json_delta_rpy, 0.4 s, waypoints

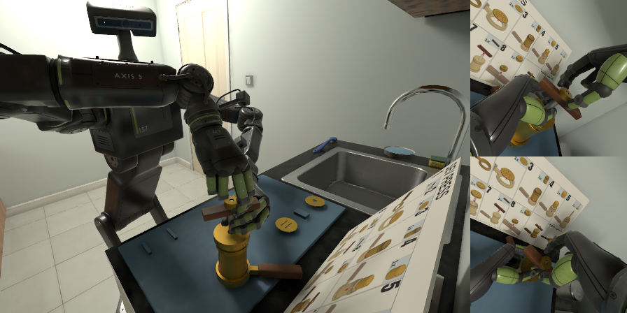R 553 -202 195, -2 0 -100, 90 -43 -1, 38, tips 14 20 125, 24 73 125, 6 73 125, -10 40 63, -22 39 56. L 553 -202 142, -8 -99 -14, -100 8 -1, 5, tips 16 -35 124, 24 -54 125, 7 -55 125, -11 -43 56, -22 -41 51. Base. Camera 743 -488 420, -49 79 -37, 85 52 -3

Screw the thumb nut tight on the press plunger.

{"right": {"position": {"x": -0.1, "y": -0.9, "z": 0.3}, "rotation": {"roll": 0.5, "pitch": -0.4, "yaw": 41.6}, "grip": 0.39, "thumb": {"thumb_x": 0.8, "thumb_y": 0.8, "thumb_z": -0.1}, "index": {"index_x": 0.0, "index_y": 0.6, "index_z": 0.2}, "middle": {"middle_x": 0.0, "middle_y": 0.1, "middle_z": 0.0}, "ring": {"ring_x": 0.0, "ring_y": 0.0, "ring_z": 3.3}, "little": {"little_x": 0.8, "little_y": 0.1, "little_z": 2.7}}, "left": {"position": {"x": -0.6, "y": -0.6, "z": -0.1}, "rotation": {"roll": -0.2, "pitch": 0.2, "yaw": 0.1}, "grip": 0.00, "thumb": {"thumb_x": -0.5, "thumb_y": -17.8, "thumb_z": -6.3}, "index": {"index_x": -1.1, "index_y": 4.3, "index_z": -1.6}, "middle": {"middle_x": -1.1, "middle_y": 10.9, "middle_z": -6.3}, "ring": {"ring_x": -0.1, "ring_y": 0.4, "ring_z": -0.3}, "little": {"little_x": 0.5, "little_y": 0.0, "little_z": 0.1}}, "base": {"forward": 0.0, "left": -0.1, "turn_left": 0.0}}
